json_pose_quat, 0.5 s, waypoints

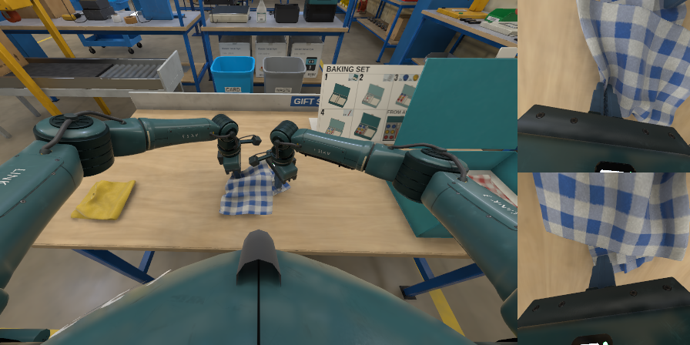R 513 -67 24, 0 0 -100, 89 45 0, 0. L 557 74 24, 6 -10 -99, -100 -7 -5, 4. Base. Head 0 49. Camera 108 0 547, 66 0 -75, 0 -100 0
{"right": {"position": [0.513, -0.067, 0.024], "rotation": [0.001, -0.524, -0.852, -0.002], "gripper": 0.000}, "left": {"position": [0.557, 0.074, 0.024], "rotation": [0.016, 0.728, -0.683, 0.054], "gripper": 0.004}, "base": [0.000, 0.000, 0.000], "head": [0.000, 0.851]}

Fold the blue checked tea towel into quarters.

{"right": {"position": [0.513, -0.068, 0.019], "rotation": [0.001, -0.523, -0.852, -0.003]}, "left": {"gripper": 0.000}, "head": [0.003, 0.851]}
